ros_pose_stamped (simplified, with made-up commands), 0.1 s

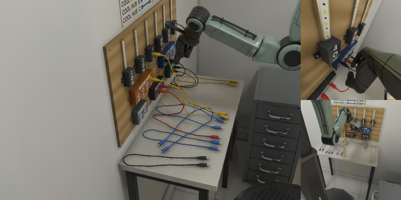R 559 124 204, 23 26 -94, 55 -83 -9, 6, tips 21 38 128, 24 76 130, 8 51 85, -13 49 75. Base. Camera -223 1052 780, 61 -59 -53, -72 -69 -6
pose: {position: {x: 0.5594, y: 0.1237, z: 0.2040}, orientation: {x: -0.944, y: -0.278, z: -0.148, w: 0.093}}
gripper: {position: 0.0063}
thumb: {thumb_x: 0.0213, thumb_y: 0.0384, thumb_z: 0.1278}
index: {index_x: 0.0236, index_y: 0.0761, index_z: 0.1302}
middle: {middle_x: 0.0084, middle_y: 0.0515, middle_z: 0.0848}
ring: {ring_x: -0.0133, ring_y: 0.0487, ring_z: 0.0751}
base: {forward: 0.0000, left: 0.0000, turn_left: 0.000}

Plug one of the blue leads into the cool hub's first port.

pose: {position: {x: 0.5291, y: 0.1183, z: 0.1987}, orientation: {x: -0.903, y: -0.394, z: -0.121, w: 0.123}}
gripper: {position: 0.0072}
thumb: {thumb_x: 0.0220, thumb_y: 0.0378, thumb_z: 0.1288}
index: {index_x: 0.0231, index_y: 0.0750, index_z: 0.1310}
middle: {middle_x: 0.0079, middle_y: 0.0525, middle_z: 0.0883}
ring: {ring_x: -0.0136, ring_y: 0.0485, ring_z: 0.0786}
base: {forward: 0.0001, left: 0.0000, turn_left: 0.000}
